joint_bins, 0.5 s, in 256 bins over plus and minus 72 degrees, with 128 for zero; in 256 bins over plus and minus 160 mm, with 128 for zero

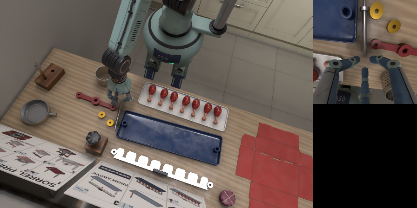R joints 17 24 116 5 33 92, 398 -128 50, -1 1 -100, -39 -92 0, 28, tips 0 -22 147, 19 11 146, -19 11 146. Torso joints 280. Base. Camera 826 71 910, -46 -5 -89, -27 96 9

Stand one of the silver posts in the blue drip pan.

127 135 128 128 120 128 49 128 128 128 128 128 128 128 128 128 128 128 128 128
